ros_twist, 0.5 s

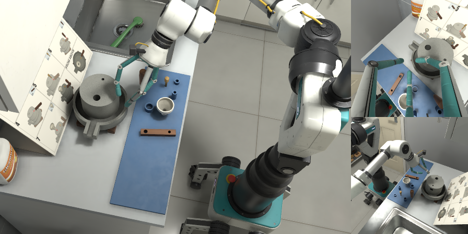R 542 21 966, 31 48 -82, 32 -86 -39, 39, tips 0 -25 199, 23 13 200, -22 13 199. Base. Camera 369 587 1932, 2 -49 -87, -97 -23 11

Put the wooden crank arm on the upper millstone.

twist: {linear: {x: -0.094, y: 0.021, z: -0.089}, angular: {x: -0.68, y: 0.31, z: -0.02}}
gripper: {position: 0.038}
thumb: {thumb_x: 0.000, thumb_y: -0.007, thumb_z: 0.002}
index: {index_x: 0.009, index_y: 0.005, index_z: 0.003}
middle: {middle_x: -0.009, middle_y: 0.005, middle_z: 0.003}
cmd_vel: {linear: {x: 0.000, y: 0.001}, angular: {z: 0.000}}
